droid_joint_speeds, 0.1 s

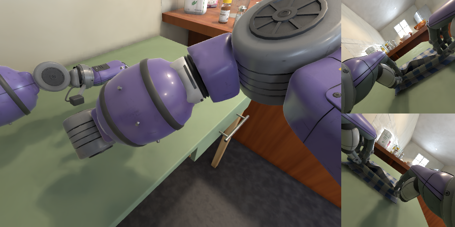R joints 136 -13 -115 96 52 -115 138, 522 69 830, 45 -27 -85, 72 -45 53, 0, tips 16 44 122, 21 57 125, 4 54 124, -12 51 122. L joints 100 65 -72 101 103 -20 -28, 620 179 838, 38 -36 -85, -61 59 -53, 0, tips 16 -44 122, 22 -57 126, 4 -54 123, -13 -51 122. Torso joints 268. Base. Head 6 46. Camera 207 8 1151, 69 7 -72, 10 -100 0

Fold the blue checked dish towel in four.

[0.00, 0.00, 0.00, 0.00, 0.00, 0.00, 0.00, 1.00, -0.006, -0.033, 0.016, 0.001, 0.023, 0.010, -0.002, 0.009, 0.010, 0.000, 0.000, 0.000, -0.02, 0.00, 0.02, -0.01, 0.04, 0.00, -0.04, 1.00, -0.006, 0.038, 0.018, -0.001, -0.019, 0.011, 0.002, -0.004, 0.009, 0.000, 0.000, 0.000, 0.000, 0.000, 0.000, 0.00, 0.00, 0.00]
